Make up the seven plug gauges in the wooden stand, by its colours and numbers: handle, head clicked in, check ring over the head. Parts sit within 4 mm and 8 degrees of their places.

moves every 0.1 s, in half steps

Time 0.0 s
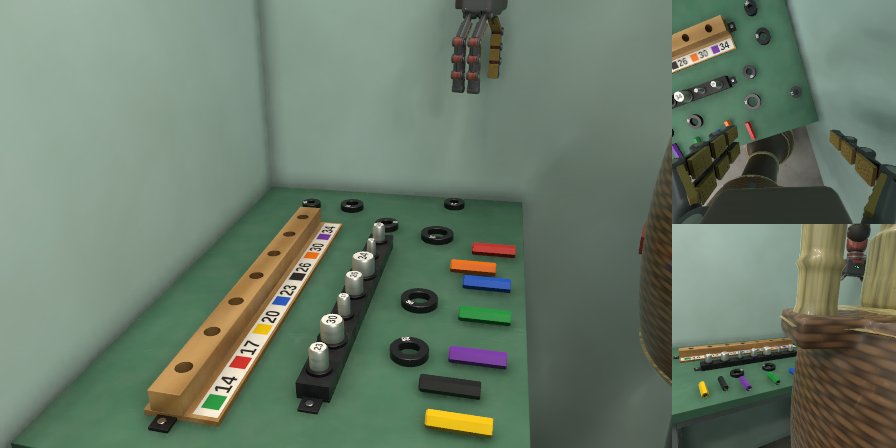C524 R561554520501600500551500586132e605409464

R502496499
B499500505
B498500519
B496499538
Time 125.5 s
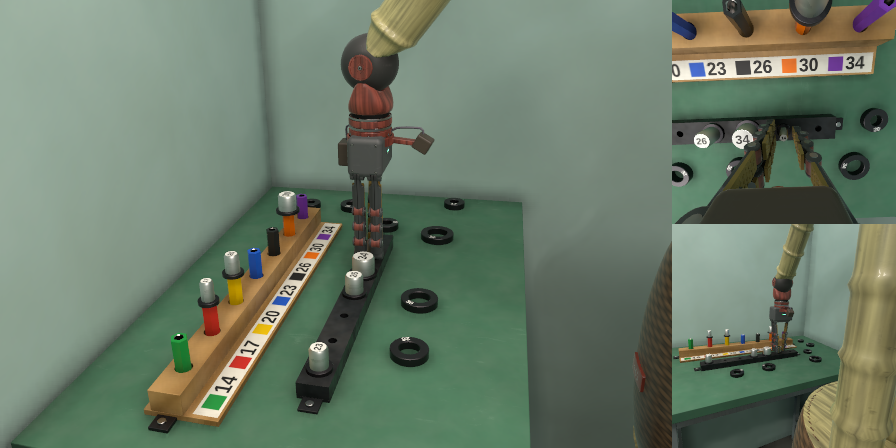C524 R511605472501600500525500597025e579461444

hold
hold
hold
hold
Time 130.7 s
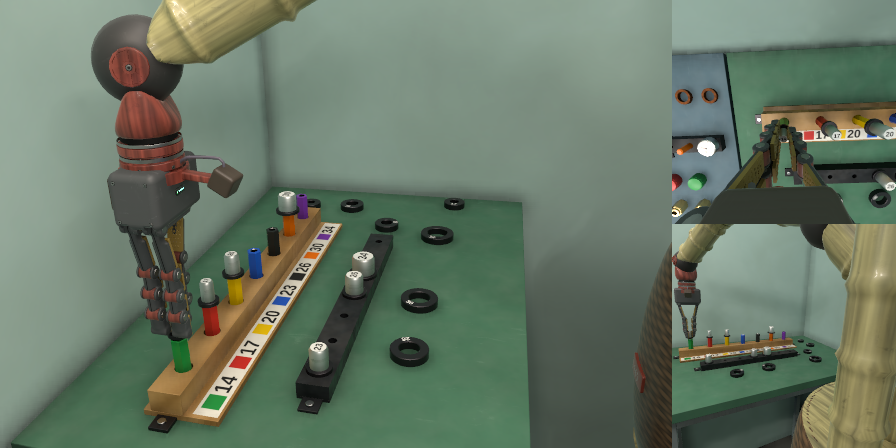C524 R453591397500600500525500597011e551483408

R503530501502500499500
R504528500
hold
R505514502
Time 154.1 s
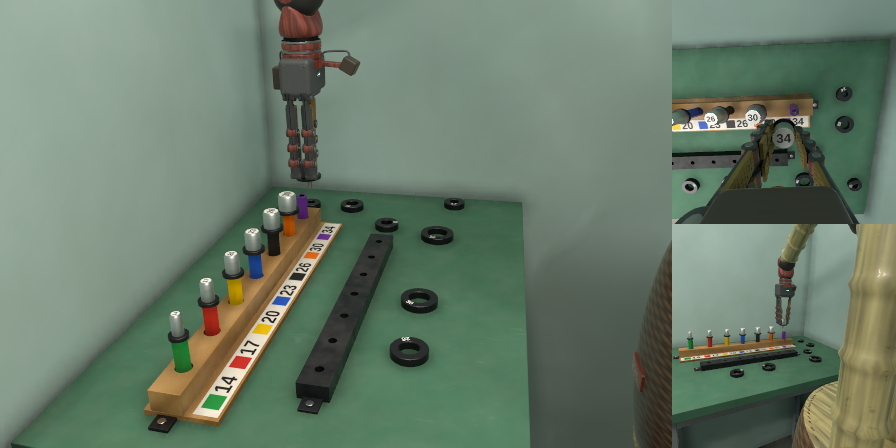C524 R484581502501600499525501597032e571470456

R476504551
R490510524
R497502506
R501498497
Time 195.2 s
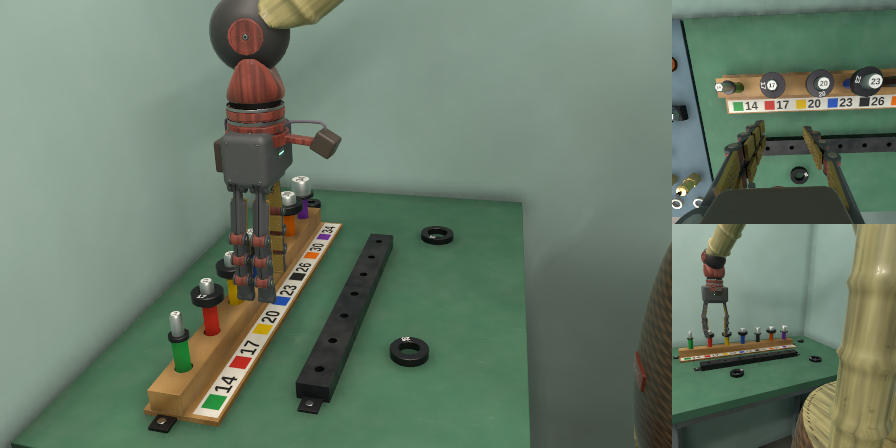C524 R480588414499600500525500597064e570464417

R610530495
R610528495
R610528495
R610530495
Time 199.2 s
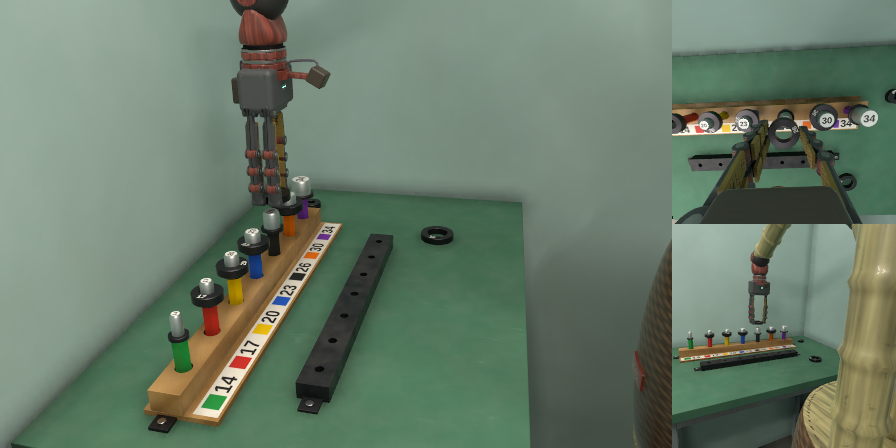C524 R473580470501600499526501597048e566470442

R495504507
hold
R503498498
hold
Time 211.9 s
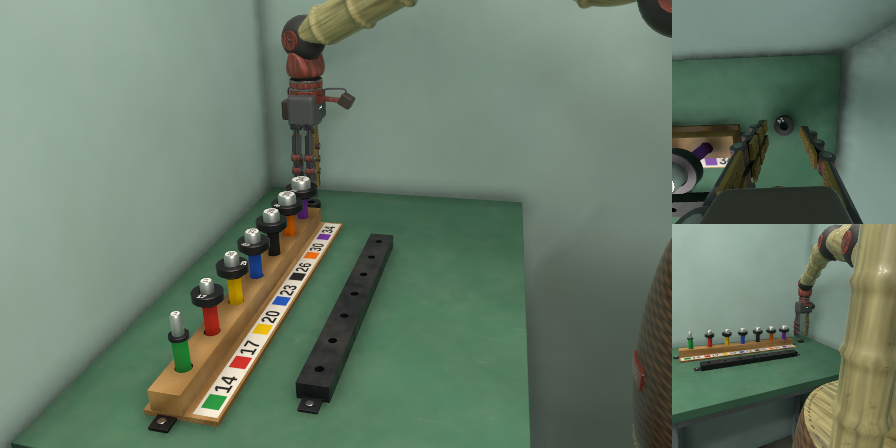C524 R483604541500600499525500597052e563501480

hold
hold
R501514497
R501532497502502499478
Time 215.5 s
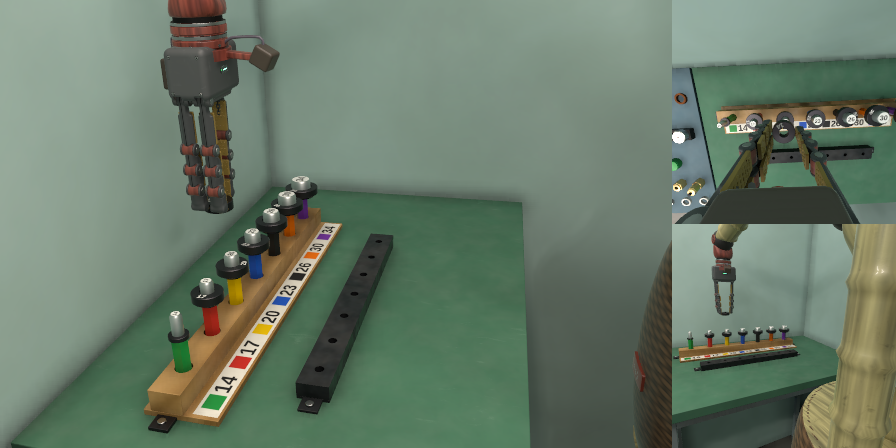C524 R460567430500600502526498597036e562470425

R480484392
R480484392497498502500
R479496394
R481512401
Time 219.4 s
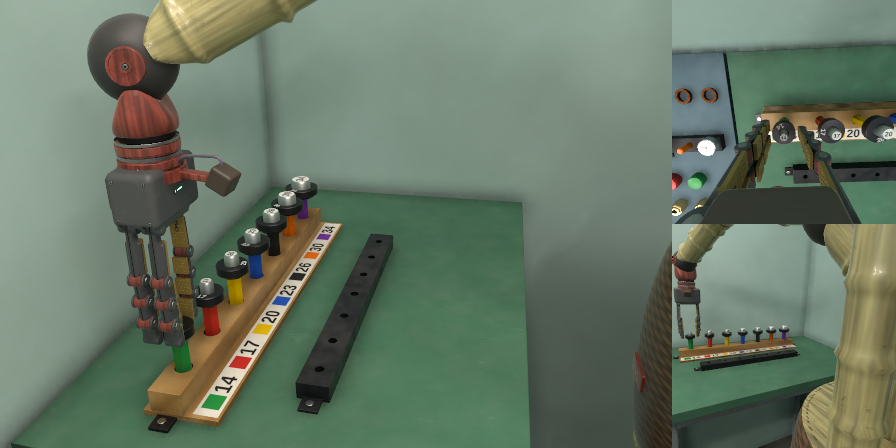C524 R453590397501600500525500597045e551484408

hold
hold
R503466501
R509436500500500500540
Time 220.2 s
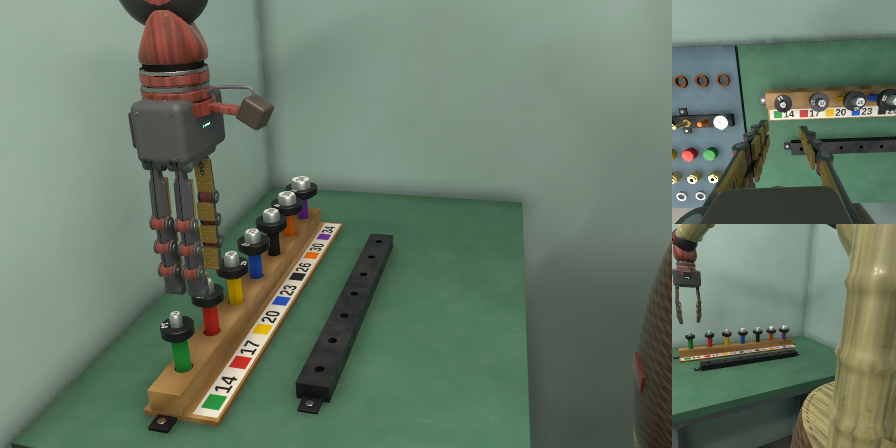C524 R464573394500600500525500597052e562471408

R596464475499500498540
R598468474499500498540
R597472477501500497540
R593472477501500497540
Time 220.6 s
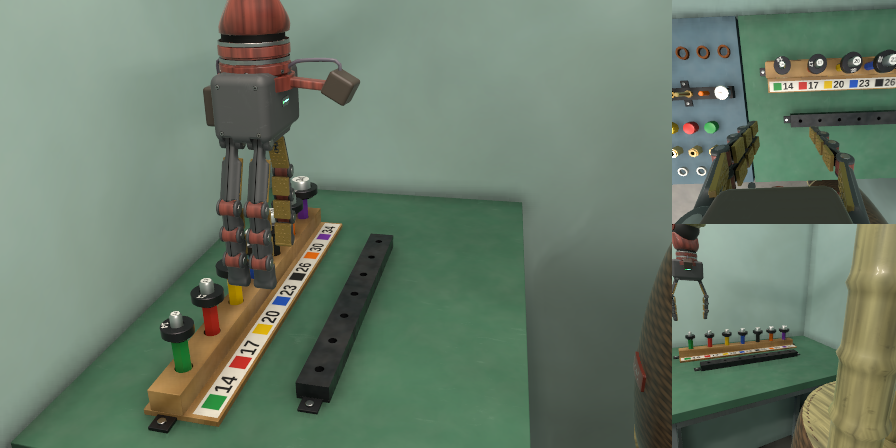C524 R484567389500600500525500597086e578457407

R579476481499500498540
R557482486499500498540
R531490494499500498533
R512496500
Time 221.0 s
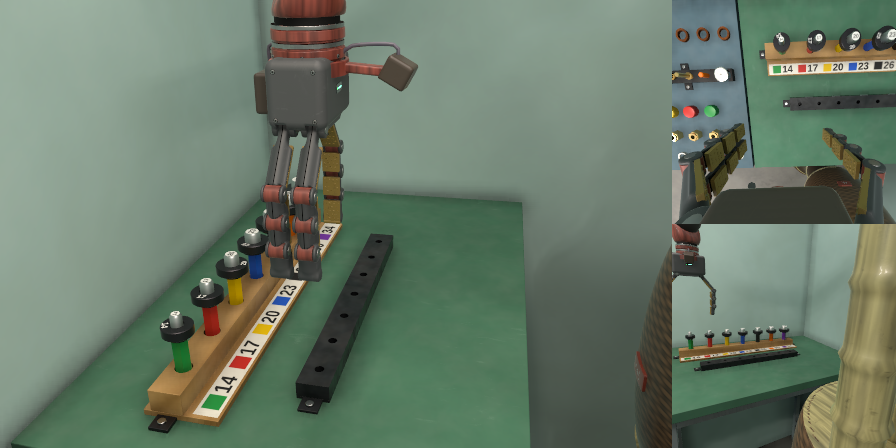C524 R494564386500600500525500597121e587451406

hold
hold
hold
hold
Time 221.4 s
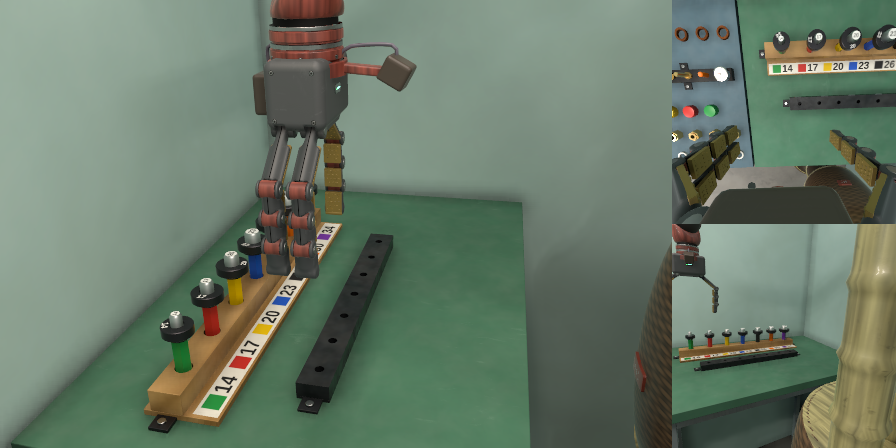C524 R494564387501600500525500597132e587451406

R503496501
hold
hold
hold
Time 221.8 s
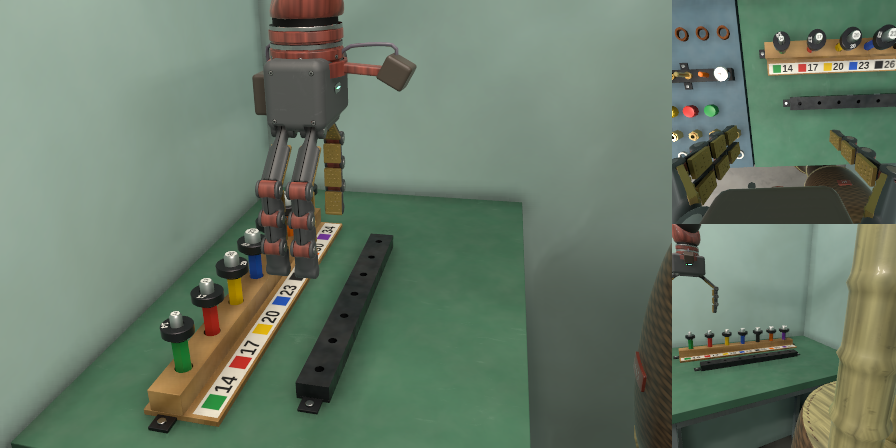C524 R494564386501600500525500597132e587451406

hold
hold
hold
hold
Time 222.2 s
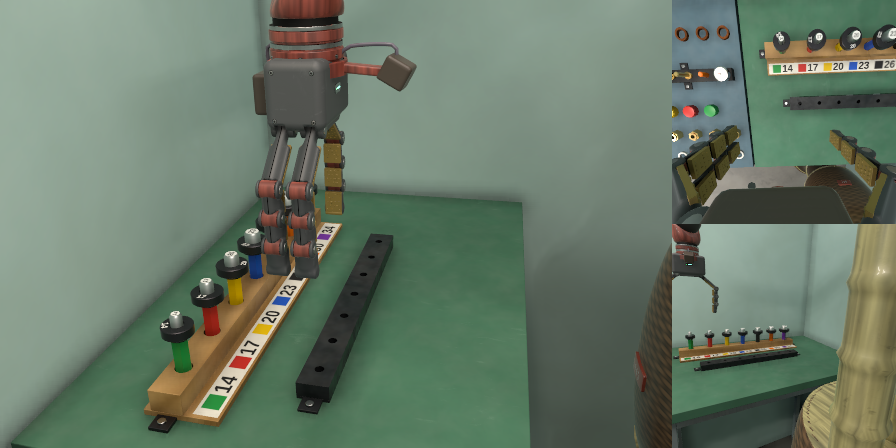C524 R494564386501600500525500597132e587451406

done
